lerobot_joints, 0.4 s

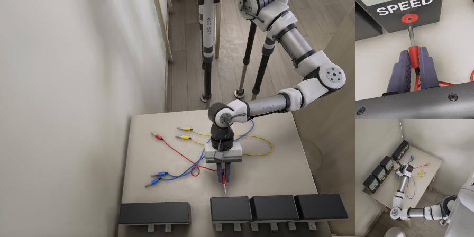R joints -35 71 89 114 146 87 -74, 792 -181 72, 64 -2 -76, -3 -100 0, 12. Torso joints 688. Base. Camera 949 -243 782, -49 -10 -87, 4 99 -14
{"j1.pos": -34.9, "j2.pos": 71.3, "j3.pos": 89.4, "j4.pos": 114.0, "j5.pos": 145.8, "j6.pos": 87.4, "j7.pos": -74.3, "grip.pos": 11, "t1.pos": 687.6, "forward.pos": 0.0, "left.pos": 0.0, "turn_left.pos": 0.0}

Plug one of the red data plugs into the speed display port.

{"j1.pos": -34.8, "j2.pos": 71.3, "j3.pos": 89.4, "j4.pos": 112.8, "j5.pos": 145.9, "j6.pos": 86.2, "j7.pos": -73.4, "grip.pos": 0, "t1.pos": 687.6, "forward.pos": 0.0, "left.pos": 0.0, "turn_left.pos": 0.0}
